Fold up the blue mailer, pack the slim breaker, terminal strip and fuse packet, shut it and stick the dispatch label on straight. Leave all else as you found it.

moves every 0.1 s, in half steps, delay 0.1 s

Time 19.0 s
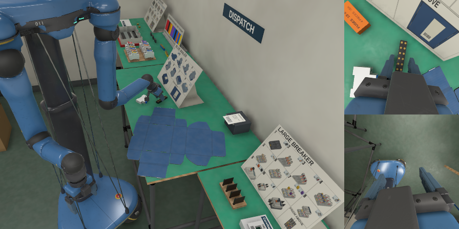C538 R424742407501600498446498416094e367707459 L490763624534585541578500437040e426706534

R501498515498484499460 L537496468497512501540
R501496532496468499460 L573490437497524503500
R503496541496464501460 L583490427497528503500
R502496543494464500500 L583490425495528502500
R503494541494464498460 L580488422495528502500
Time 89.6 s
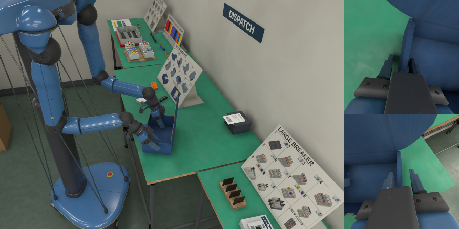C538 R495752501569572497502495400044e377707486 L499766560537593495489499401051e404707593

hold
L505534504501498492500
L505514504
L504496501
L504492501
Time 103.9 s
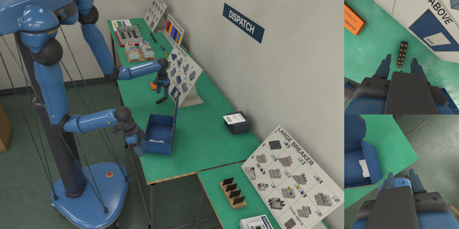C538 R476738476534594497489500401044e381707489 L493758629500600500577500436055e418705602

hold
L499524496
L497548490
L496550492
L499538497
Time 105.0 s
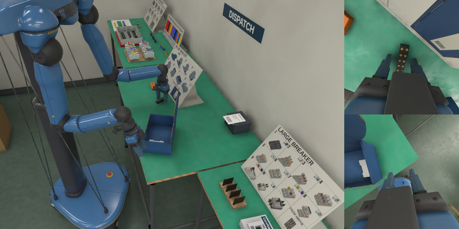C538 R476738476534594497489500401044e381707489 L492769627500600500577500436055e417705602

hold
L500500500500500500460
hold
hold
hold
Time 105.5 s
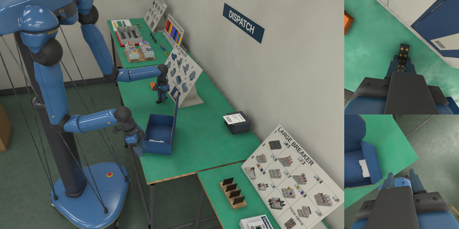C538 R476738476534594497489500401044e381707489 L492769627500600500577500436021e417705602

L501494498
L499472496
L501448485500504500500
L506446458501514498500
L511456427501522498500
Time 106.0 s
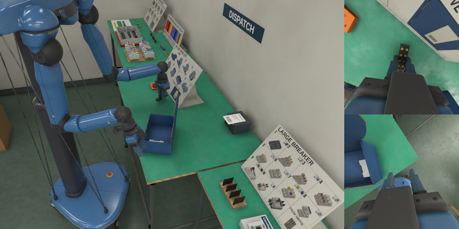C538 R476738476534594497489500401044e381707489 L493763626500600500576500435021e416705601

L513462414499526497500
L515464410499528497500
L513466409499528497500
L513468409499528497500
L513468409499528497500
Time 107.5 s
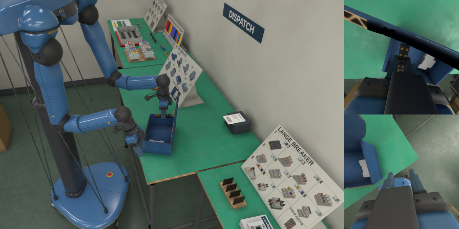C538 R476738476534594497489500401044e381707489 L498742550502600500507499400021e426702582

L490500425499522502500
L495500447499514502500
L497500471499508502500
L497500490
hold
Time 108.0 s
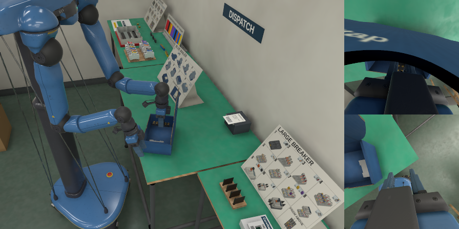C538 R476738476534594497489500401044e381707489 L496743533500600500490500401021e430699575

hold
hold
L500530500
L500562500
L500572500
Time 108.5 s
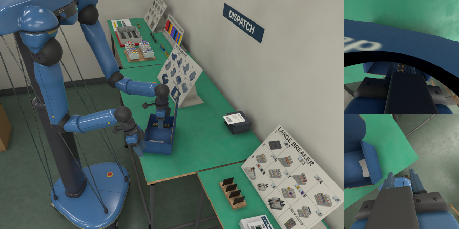C538 R476738476534594497489500401044e381707489 L496745533500600500490500401021e429699575

L500570500
L499564502
L499554502
L500540500
L498528499
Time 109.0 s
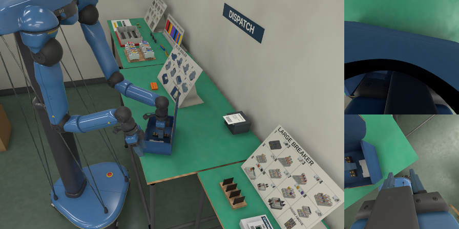C538 R476738476534594497489500401044e381707489 L496765533500600500490500401021e429699575

L498514499
hold
hold
L500500500500500500512
hold
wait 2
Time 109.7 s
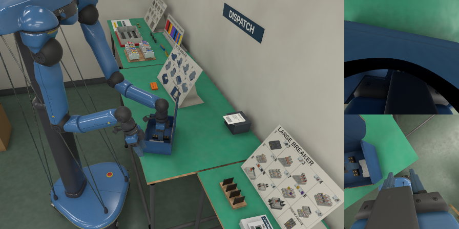C538 R476738476534594497489500401044e381707489 L496768533500600500490500401021e429699575

hold
hold
L500474500
L500432500
L499404502
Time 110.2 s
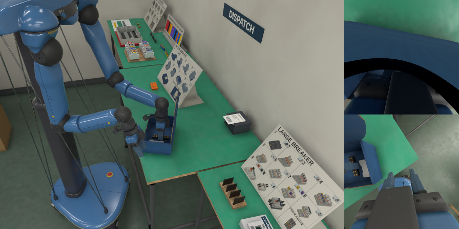C538 R476738476534594497489500401044e381707489 L496763533500600500490500401033e429699575

L501398504500498500500
L503414529500488500500
L507448566500474500500
L510478592499464497500
L510492603499460497500
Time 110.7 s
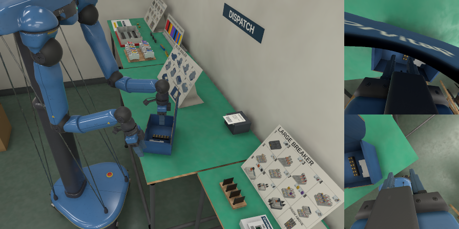C538 R476738476534594497489500401044e381707489 L497743542501600499503499400033e428700578

L510496605499460497500
L508498604499458497500
L504502603501458498500
L500506604501458498500
L492508603501458498500
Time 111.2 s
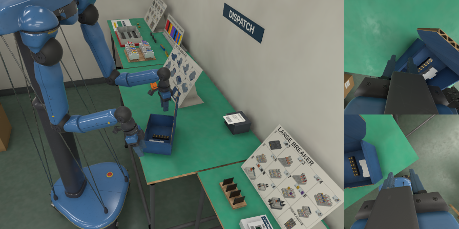C538 R476738476534594497489500401044e381707489 L499742569504600499538497408033e422703589

L485510603500460500500
L481514602500460500500
L478516600499458502500
L476516600501458503500
L476518600501460503500
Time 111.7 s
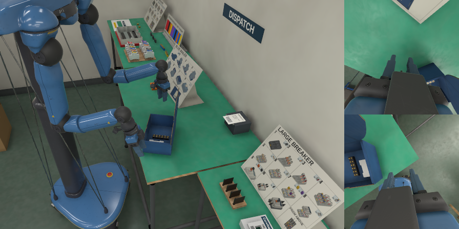C538 R476738476534594497489500401044e381707489 L494746600504600499574497433033e415705596

L476518600500460500500
L473518601500460500500
L473518601501460503500
L476516600501458503500
L476516600501458503500
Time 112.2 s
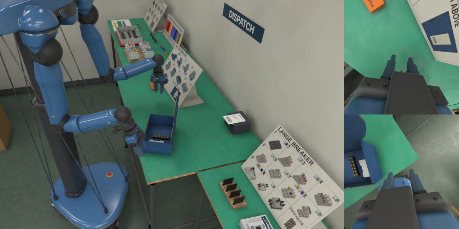C538 R476738476534594497489500401044e381707489 L487751628502600500594498466033e411706600

L476518600501460503500
L476518600501460503500
L476516600499460502500
L477516596500462500500
L478514588502464501500
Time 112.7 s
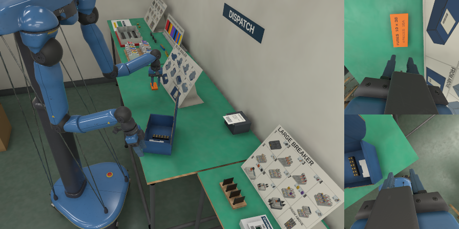C538 R476738476534594497489500401044e381707489 L480755652501600499600499501033e415705607

L483510566501472503500
L491506539502484501500
L496502518502492501500
L500500506
hold
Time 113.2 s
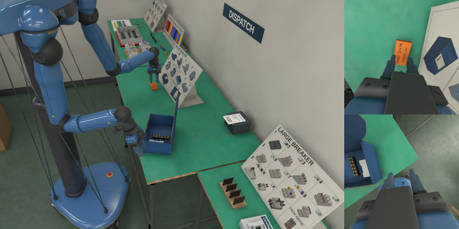C538 R476738476534594497489500401044e381707489 L476758668500600500597500524033e417703614

hold
hold
L500500500500500500536
hold
hold
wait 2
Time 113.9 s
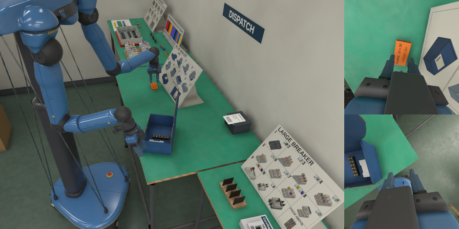C538 R476738476534594497489500401044e381707489 L476758668500600500597500524045e418703614

hold
hold
hold
L500512500
L499536502
L499548504
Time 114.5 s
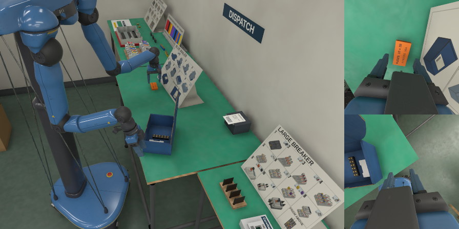C538 R476738476534594497489500401044e381707489 L476758668500600500597500524069e418703614

L499544502
L500528500
hold
L500500500
hold
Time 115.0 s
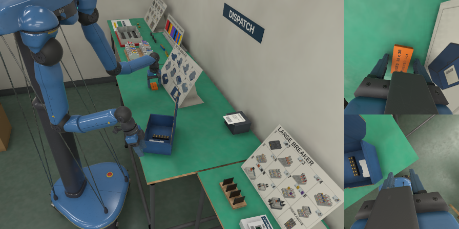C538 R476738476534594497489500401044e381707489 L476768669500600500597500524069e418703614

hold
L500500500500500500472
hold
hold
hold
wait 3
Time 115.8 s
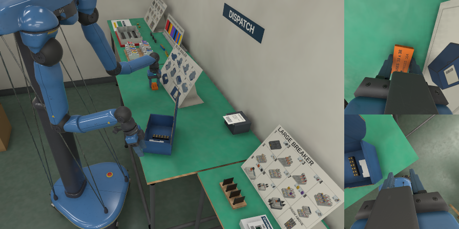C538 R476738476534594497489500401044e381707489 L476768669500600500597500524046e418703614

hold
L499484497500502500500
L501458492500504500500
L507448467501514498500
L517460432501530498500
L521474410500542500500
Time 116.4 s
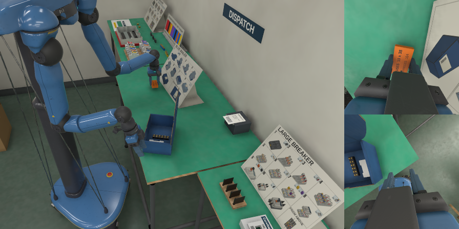C538 R476738476534594497489500401044e381707489 L477763667500600500598500521044e417703612

L524478402500544500500
L525480403499544497500
L525480403499544497500
L525480405500544500500
L523480404500544500500
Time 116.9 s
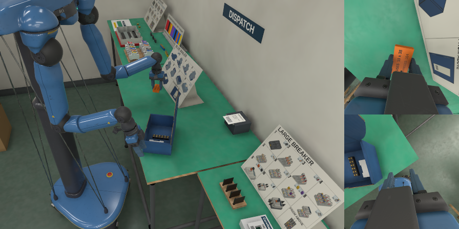C538 R476738476534594497489500401044e381707489 L484755639502600501597498478044e412706603

L524480402499544497500
L524480402499544497500
L525480403501544498500
L525478403501544498500
L525480403498544499500
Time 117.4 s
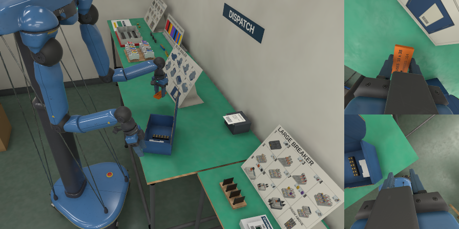C538 R476738476534594497489500401044e381707489 L491749612503600501579498439044e412706598

L525480403498546499500
L525480403501546498500
L523480404501544498500
L517482402500544500500
L512486400499544502500
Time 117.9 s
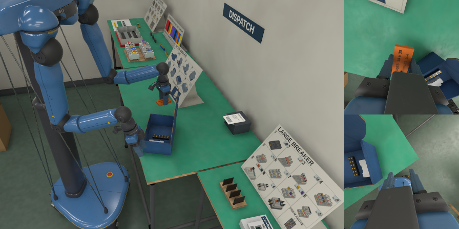C538 R476738476534594497489500401044e381707489 L498744585505600500546498411044e418705593

L506492398499544502500
L499498400501544503500
L493500404501542504500
L491500412501538504500
L492502432501530504500
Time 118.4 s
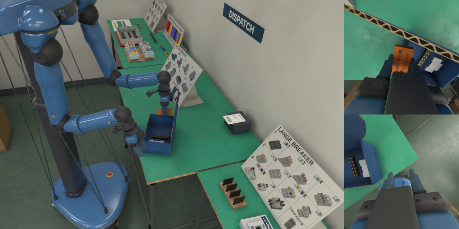C538 R476738476534594497489500401044e381707489 L499742558502600500506500400044e425702585

L495500460499518502500
L498500482498508499500
hold
hold
L500498500499500502500
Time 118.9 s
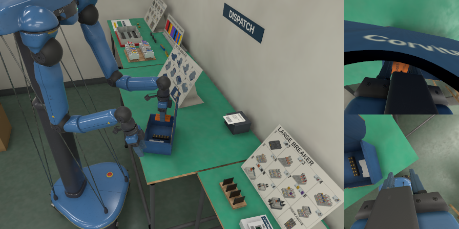C538 R476738476534594497489500401044e381707489 L498743547500600500490500401044e427701581

hold
hold
L500532500
L502562501
L504572501
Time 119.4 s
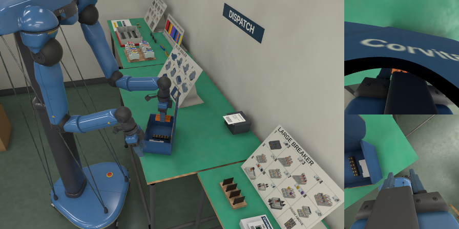C538 R476738476534594497489500401044e381707489 L498743547500600500490499401044e427701581

L504570501
L502564501
L502554501
L503540499
L501528498
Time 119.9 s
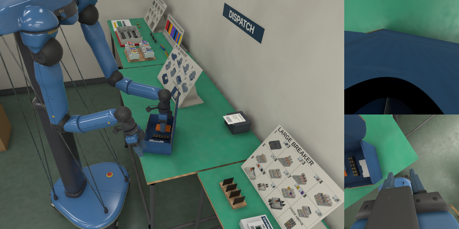C538 R476738476534594497489500401044e381707489 L499762547499600500490500401044e427701581

L500514500
hold
hold
L500500500500500500512
hold
hold
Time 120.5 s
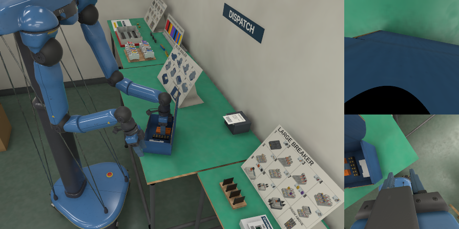C538 R476738476534594497489500401044e381707489 L499768547500600500490500401044e427701581

hold
hold
hold
L498494499
L497466501
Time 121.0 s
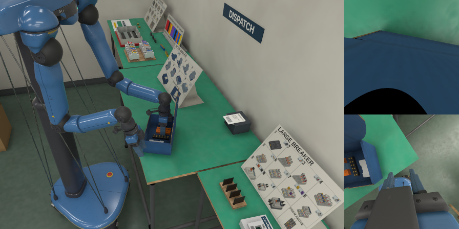C538 R476738476534594497489500401044e381707489 L499768547500600500490500401056e427701581

L497438501
L496426501
L496426501
L496430501
L498440499
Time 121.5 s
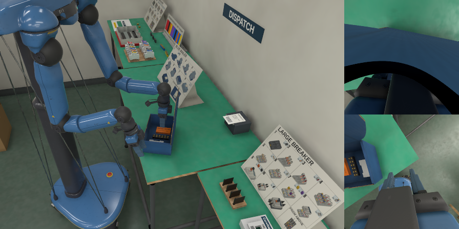C538 R476738476534594497489500401044e381707489 L498750547500600499490499401056e426701581

L498460499
L500478500
L500490500
hold
hold
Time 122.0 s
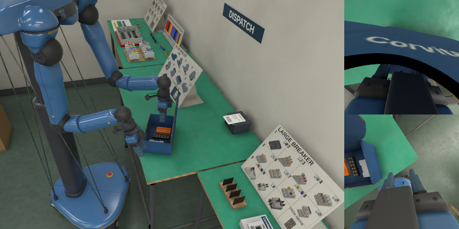C538 R476738476534594497489500401044e381707489 L498742547500600500490500401056e427701581

R495506545499500496460 L498492537489502494460
R490510590498500493460 L497482575477504488460
R486510607499500491460 L494476589473504486460
R487510610500500489500 L494476589473504486500
R488514606500498489466 L497478588473504486500
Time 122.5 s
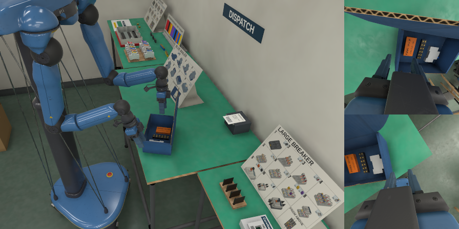C538 R474740494539592495489500401027e375706487 L497738563508598483486484402048e419704589

R492516597499498491500 L500478585471504486460
R496522571500500494500 L513478579467506486500
R502530543501500496500 L530480572463506485500
R505534521 L557486548457506485500
R506532506 L582490520452508485500
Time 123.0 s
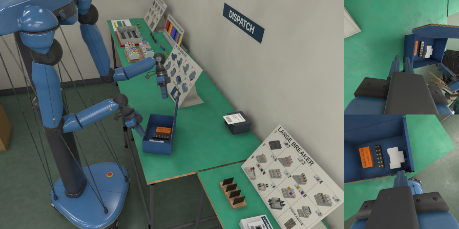C538 R473746514545589495489499401000e376706482 L501732584520585451477456413007e413706598

R504518499 L594494497454508486500
R500512500 L594496480460506488500
L579500462467504491500
L560504449477502494500
L534508444486502497500
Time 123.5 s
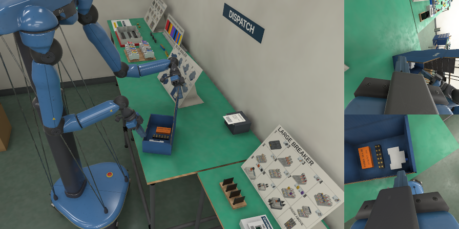C538 R474748514546589495489500401000e376706482 L524731580524558422466430437000e432700605

L513508445
R500512500 L503506461
L502504477
hold
hold
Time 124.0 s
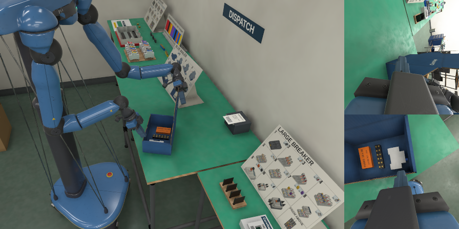C538 R474748514546589495489500401000e376706482 L527733570524555420465428440000e435699602

L502500501
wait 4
L504502499
hold
hold
hold
L461502508500494494500
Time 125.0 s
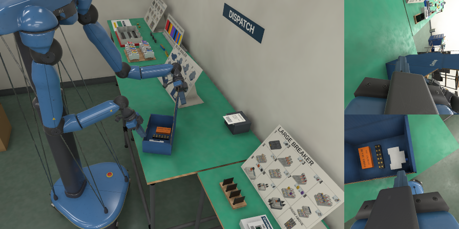C538 R474748514546589495489500401000e376706482 L527733570524555420465428440000e435699602

L424502512500486489500
L410502498498482487500
L417500477500480483500
L434502452507478481500
L453502435511476481500
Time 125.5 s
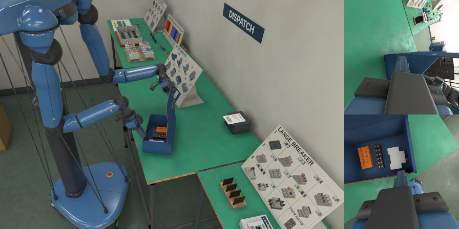C538 R473748514546589495489500401000e376706482 L510733569540551424465432436000e408706598

L477498426515476482500
L500496426516478484500
L521496433516482484500
L534498440515486486500
L543502449516488491500
